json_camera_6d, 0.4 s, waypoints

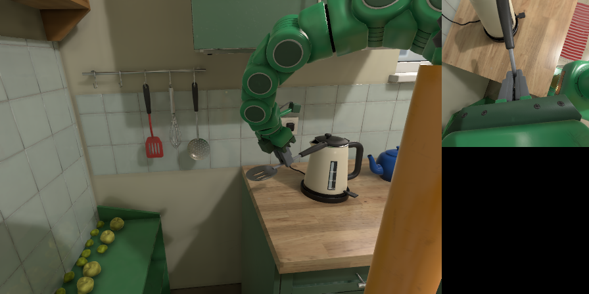R 191 38 706, 48 68 55, 54 27 -80, 8. Camera 513, -3 -94 -35
{"arm": {"position": [0.191, 0.038, 0.706], "rotation": [0.692, -0.680, 0.243, 0.542, 0.266, -0.797], "gripper": 0.008}}

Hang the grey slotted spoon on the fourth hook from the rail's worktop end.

{"arm": {"position": [0.050, -0.018, 0.722], "rotation": [0.467, -0.805, 0.366, 0.784, 0.186, -0.592], "gripper": 0.000}}
